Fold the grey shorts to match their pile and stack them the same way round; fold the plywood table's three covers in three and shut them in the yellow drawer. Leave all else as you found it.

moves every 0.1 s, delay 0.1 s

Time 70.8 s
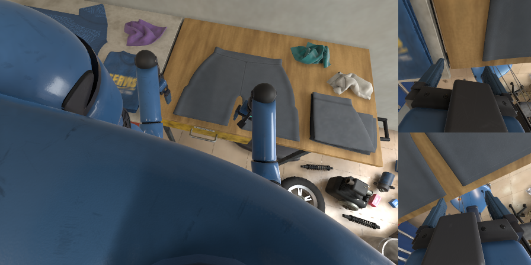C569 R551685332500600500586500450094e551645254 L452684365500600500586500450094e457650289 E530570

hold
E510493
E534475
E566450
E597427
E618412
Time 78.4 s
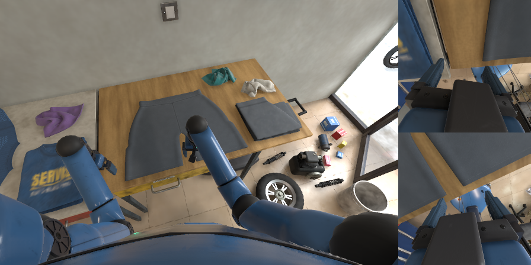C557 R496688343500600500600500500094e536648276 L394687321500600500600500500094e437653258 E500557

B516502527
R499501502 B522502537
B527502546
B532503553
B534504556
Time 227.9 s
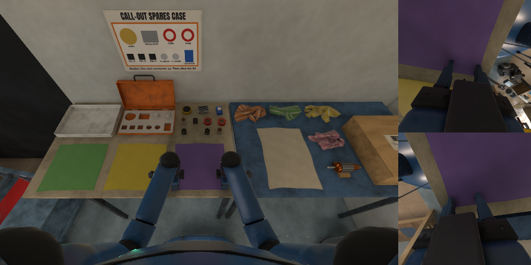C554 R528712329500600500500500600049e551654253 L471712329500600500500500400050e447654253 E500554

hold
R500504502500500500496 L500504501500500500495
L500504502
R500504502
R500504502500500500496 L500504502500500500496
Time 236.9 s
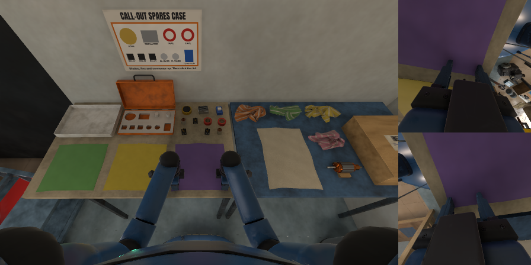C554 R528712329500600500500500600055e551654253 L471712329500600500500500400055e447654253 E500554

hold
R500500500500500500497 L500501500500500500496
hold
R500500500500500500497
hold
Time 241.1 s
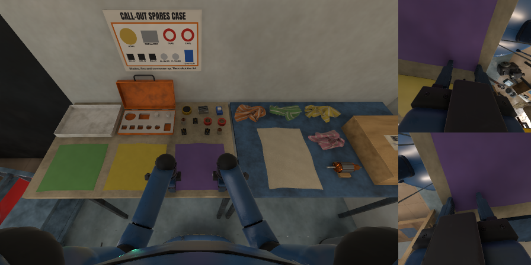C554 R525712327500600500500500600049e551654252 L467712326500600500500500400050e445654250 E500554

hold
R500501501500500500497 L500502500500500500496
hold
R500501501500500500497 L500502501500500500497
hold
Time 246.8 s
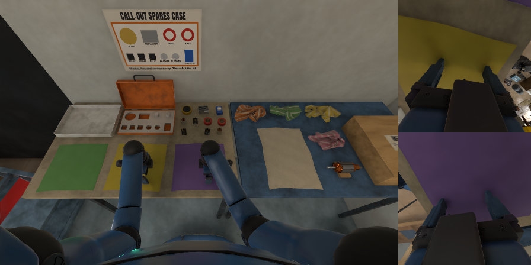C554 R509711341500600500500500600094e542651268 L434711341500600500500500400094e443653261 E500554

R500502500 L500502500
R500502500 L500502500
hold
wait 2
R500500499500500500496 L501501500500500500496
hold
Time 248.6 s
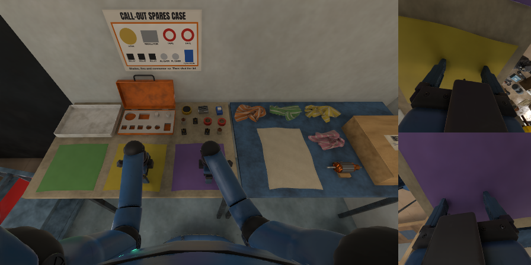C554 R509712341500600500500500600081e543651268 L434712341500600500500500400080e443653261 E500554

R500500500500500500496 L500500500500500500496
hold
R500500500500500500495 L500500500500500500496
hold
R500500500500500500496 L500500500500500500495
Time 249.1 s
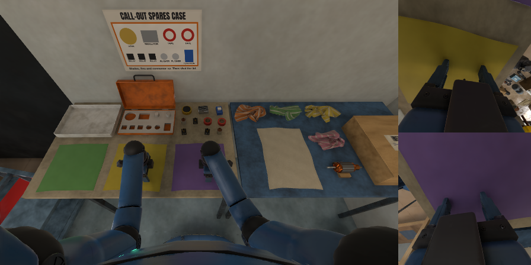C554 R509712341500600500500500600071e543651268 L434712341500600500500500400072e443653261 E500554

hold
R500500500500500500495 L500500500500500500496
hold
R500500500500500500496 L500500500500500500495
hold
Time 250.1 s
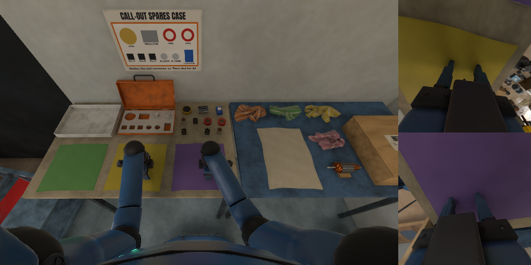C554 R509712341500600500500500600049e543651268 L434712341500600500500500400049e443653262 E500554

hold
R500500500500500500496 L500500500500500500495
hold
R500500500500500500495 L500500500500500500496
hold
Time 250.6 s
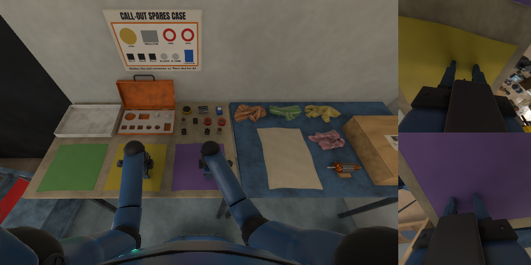C554 R509712341500600500500500600036e543651268 L434712341500600500500500400036e443653262 E500554

R500500500500500500496 L500500500500500500495
hold
R500500500500500500495 L500500500500500500496
hold
R500500500500500500495 L500500499500500500495
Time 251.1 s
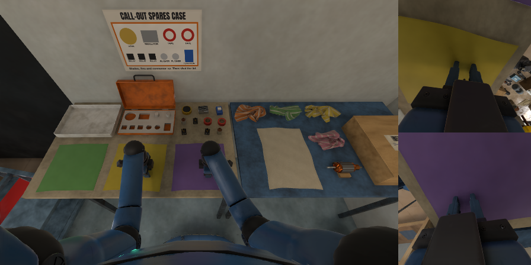C554 R509712341500600500500500600026e543651268 L434712341500600500500500400027e443653262 E500554

hold
hold
R500500500500500500496 L500500500500500500496
hold
R500500500500500500495 L500500500500500500495
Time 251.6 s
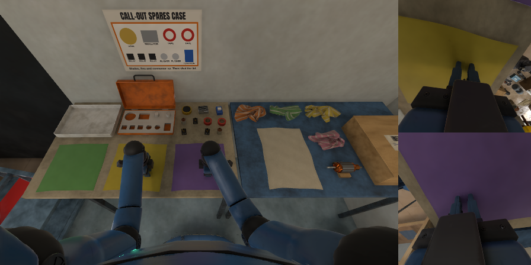C554 R509712341500600500500500600018e543651268 L434712341500600500500500400018e443653261 E500554

hold
R500500500500500500487 L500500500500500500487
hold
hold
hold
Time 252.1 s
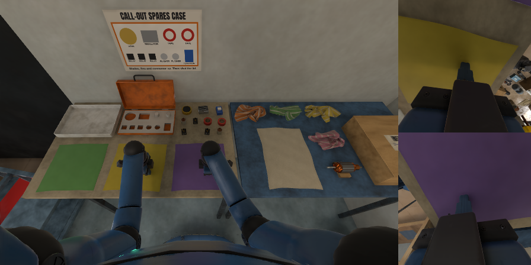C554 R509712341500600500500500600000e543651268 L434712341500600500500500400000e443653261 E500554

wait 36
L498500500
L495500500500500500514
L491500499500500500506
L488500498
L484501498
L480501498500500500507
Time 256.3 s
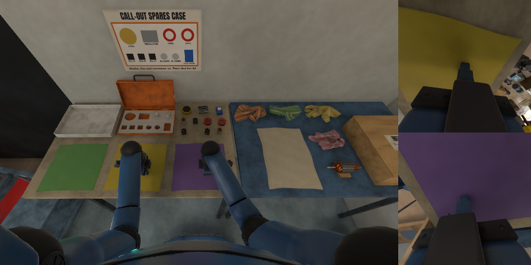C554 R509712341500600500500500600000e543651268 L430712340500600500500500400002e442653262 E500554

L476501498
L473501497
L471501497
L469501497500500500506
L467502497
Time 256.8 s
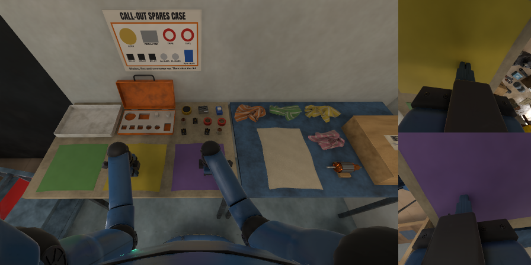C554 R509712341500600500500500600000e542651268 L416712339500600500500500400002e439653263 E500554

L467501496
L466501497
L464501497500500501503
L464501497
L464501496
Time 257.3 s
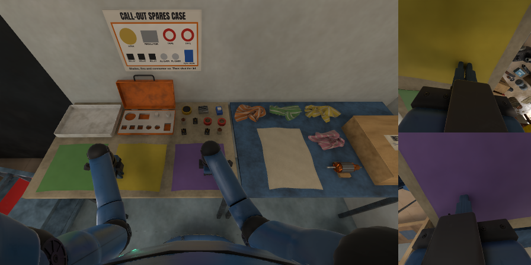C554 R509712341500600500500500600000e542651268 L398712337500600500500500400008e434652266 E500554

L499500501500500500500
hold
hold
hold
hold
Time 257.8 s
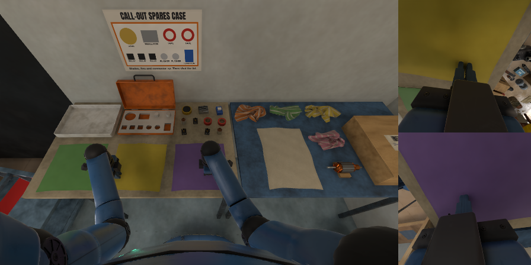C554 R510712341500600500500500600000e543651268 L398712337500600500500500400008e434652266 E500554

R500498500500500500514 L500496500500500500504
R500496500500500500512 L499492499500500500508
R500493500 L498488499
R500490500500500500518 L497486499500500501512
R500489499 L496487499
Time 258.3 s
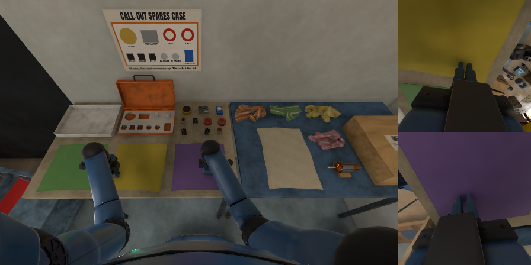C554 R509709341500600500500500600014e543651268 L397707337500600500500500400020e434652266 E500554

R500488499500500500510 L495490499500500500509
R500489500 L492494499
R500490500500500500509 L488497498500500500508
R500492500 L483498498
R500495500 L478499497500500500509
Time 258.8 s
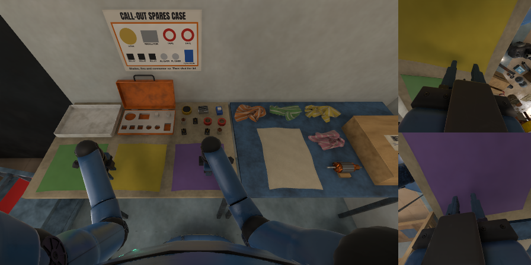C554 R509704341500600500500500600030e543651268 L391704336500600500500500400037e432651267 E500554

L473499497
R500499500 L470498497500500500508
L470499496
L469499496500500500509
L470499497
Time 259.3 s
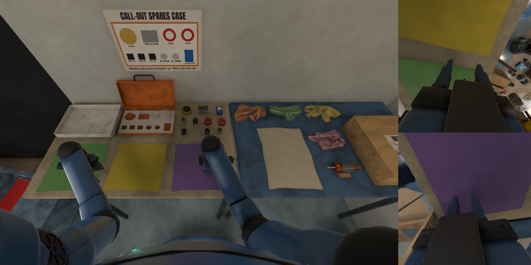C554 R510703341500600500500500600030e543651268 L377704334500600500500500400061e426649271 E500554

L471499497500500501509
L475498497
L479498497500500500508
L485499498
L490500499
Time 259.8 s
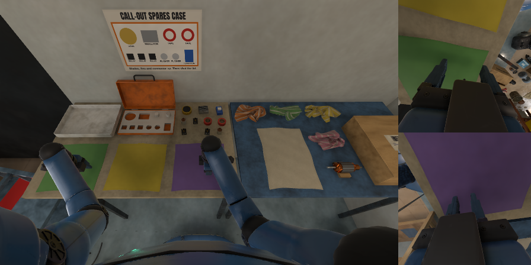C554 R510703341500600500500500600030e543651268 L363703333500600500500500400080e418646274 E500554

L496500500
hold
L500499500
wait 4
L501500499
hold
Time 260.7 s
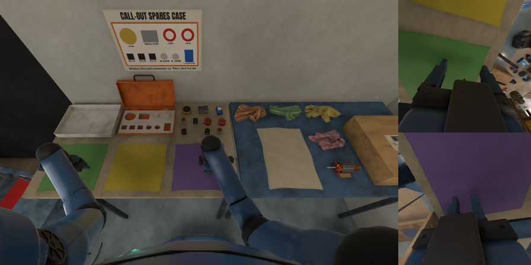C554 R510703341500600500500500600030e543651268 L361703333500600500500500400080e417645275 E500554

hold
hold
L500502500
L500504500
L500507500
L501510500
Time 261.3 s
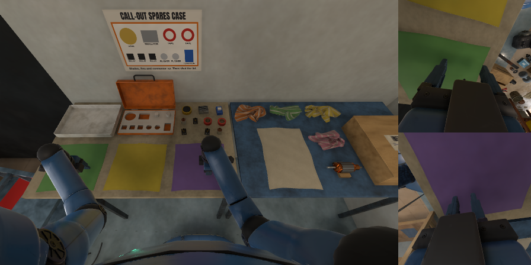C554 R509703341500600500500500600030e543651268 L361705332500600500500500400080e417645275 E500554

L501511499
L500511499
L500509500
L500506500
L500504500
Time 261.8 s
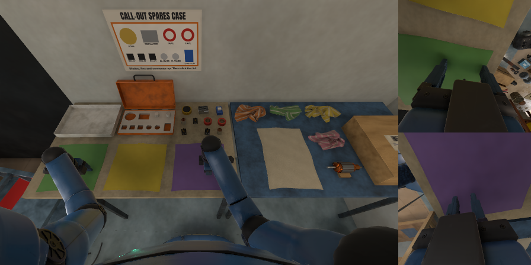C554 R510703341500600500500500600030e543651268 L361711332500600500500500400080e417645275 E500554

hold
L500501500
L500501500
hold
hold
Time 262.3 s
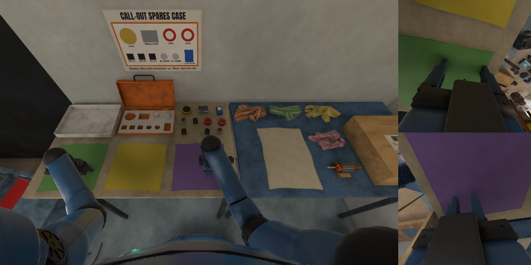C554 R509703341500600500500500600030e543651268 L361712332500600500500500400080e417645275 E500554

hold
L500500499500500500497
hold
hold
L500500500
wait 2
L501500500500500500495
hold
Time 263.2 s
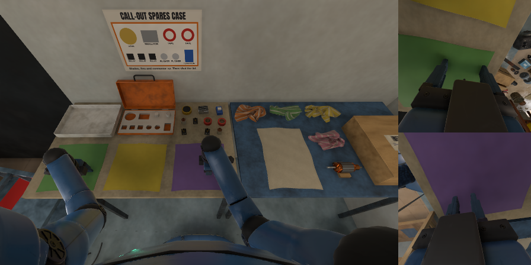C554 R509703341500600500500500600030e543651268 L361712332500600500500500400072e417645275 E500554

L500500500
L500500500500500500495
hold
L500500500500500500494
hold
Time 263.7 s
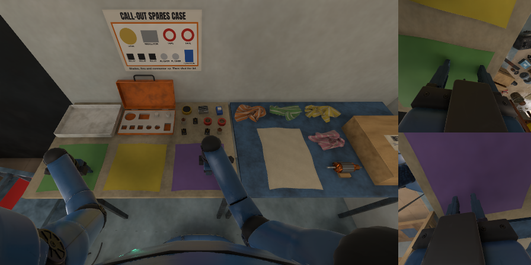C554 R510703341500600500500500600030e543651268 L362712332500600500500500400061e417645275 E500554

L500500500
L500500500500500500495
hold
hold
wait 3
L500501500
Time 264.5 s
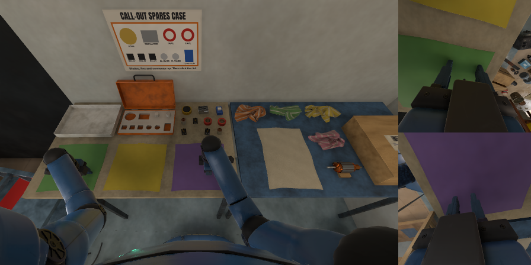C554 R509703341500600500500500600030e542651268 L361712332500600500500500400056e416645275 E500554

hold
L500502500
L500503500501500500495
hold
L500503500500500500500
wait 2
L500503500501500500495
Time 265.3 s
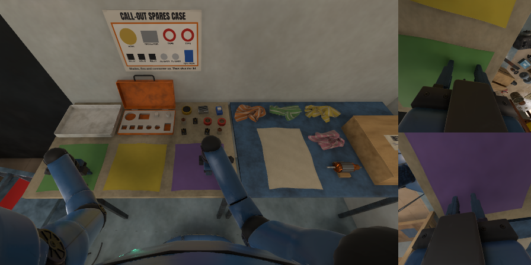C554 R509703341500600500500500600030e542651269 L361712333500600500500500400051e416645276 E500554

hold
hold
L500504500500500500495
hold
hold
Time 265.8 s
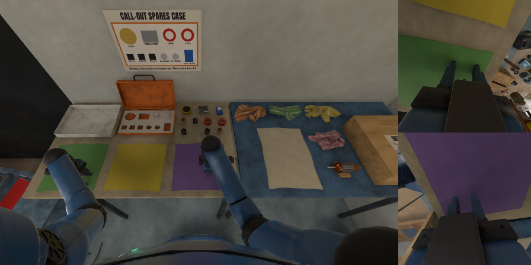C554 R509703341500600500500500600030e542651269 L361712332500600500500500400041e416645276 E500554

L500504501501500500495
hold
hold
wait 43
L500503500500500500496
hold
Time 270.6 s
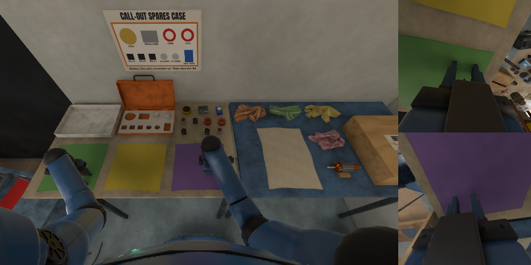C554 R509703341500600500500500600030e542651269 L361712332500600500500500400036e416645276 E500554

L500503501501500500493
hold
L500502500500500500497
hold
L500502501500500500495
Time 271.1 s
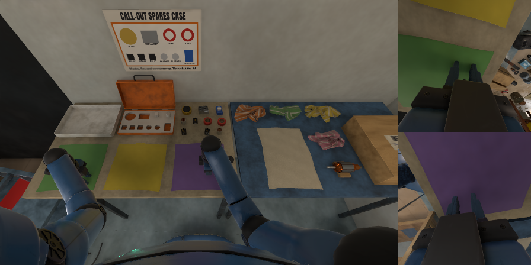C554 R509703341500600500500500600030e542651269 L361712332500600500500500400027e416645276 E500554

hold
L500502501501500500497
hold
hold
L500502501500500500496
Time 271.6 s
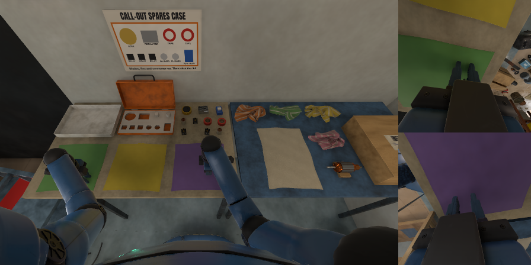C554 R509703341500600500500500600030e542651269 L361712332500600500500500400018e416645275 E500554

hold
hold
L500502501501500500485
hold
hold
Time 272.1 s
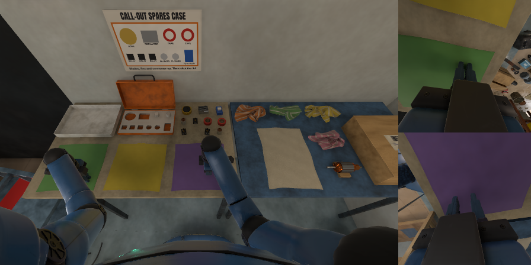C554 R509703341500600500500500600030e542651269 L361712332500600500500500400000e416645275 E500554

hold
hold
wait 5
R500499499501500500506 L500499501500500500514
R500497498502500500511 L500496501500500500520
R501495496503500500500 L500492501
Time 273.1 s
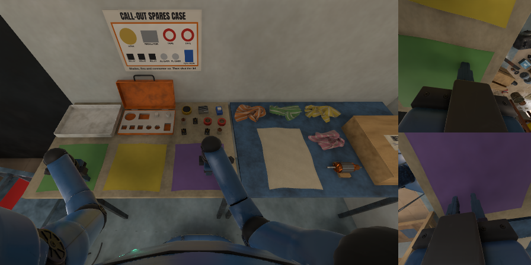C554 R510703340500600501500499600030e543651268 L361712332500600500500500400000e417645275 E500554

R502492493504500500516 L501490499500500500525
R503490491506500500500 L502487499501500500500
R503488489508500500506 L504485499502500500514
R503486488509500500500 L508482498503500500500
R504486487509500500505 L512480498504500500505
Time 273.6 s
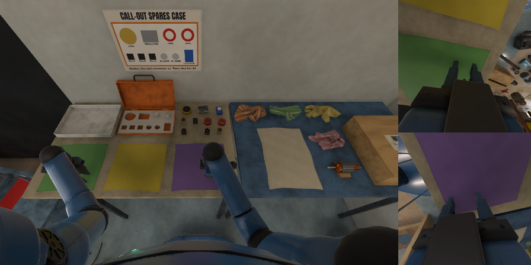C554 R511696335500599515500485599051e547654257 L363704332500600503500503400030e419647273 E500554

R504485486510500500500 L515478498505500500500
R504483485511500500506 L517475498506500500505
R504482484511500500500 L520473497506500500500
R504482484511500500505 L522473497507500500505
R504482485511500500500 L523472497508500499500
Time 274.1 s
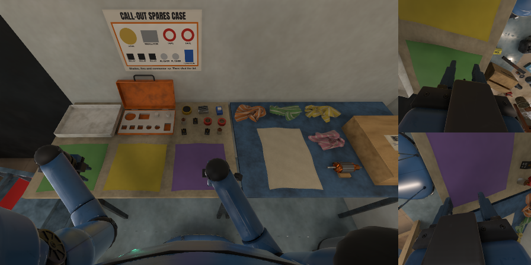C554 R513688328500595533500467595067e553654245 L372691331499599513500513401045e425650267 E500554

R504483485511500500505 L523472497508500499505
R504483484511500500500 L523472497508500500500
R504483485511500500506 L523473497508500500505
R504484486511500500500 L523474497508500499500
R504485487510500500505 L523475497507500499505
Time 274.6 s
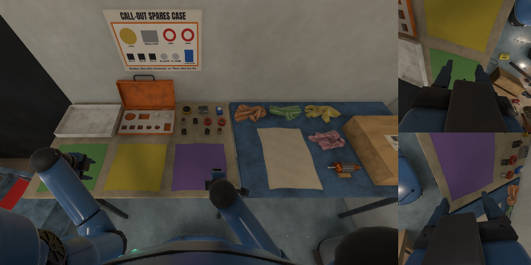C554 R515678319500585552500448585078e565653233 L385676329499596529500529404055e433653259 E500554

R503486489509500500500 L520478498507500500500
R502487490508500500505 L518480498506500500505
R502490491506500500500 L515483498505500499500
R502492493505500500506 L512486499505501499505
R501495495504500500500 L509491499
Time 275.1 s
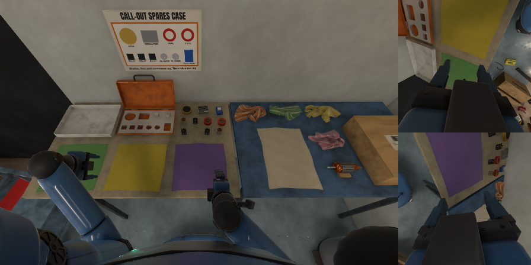C554 R517671313500576565500435576094e577649227 L396664328500591541500541409070e439654253 E500554

R501497497 L506494500502500500500
R501498499
R500499500500500500500
hold
hold
hold
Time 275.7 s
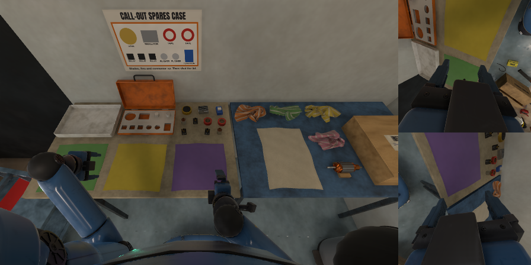C554 R517670312500574567500433574094e579648227 L398662328500590543500543410070e440654252 E500554

hold
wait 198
R500505500
R500510500
R500517501
R500524502
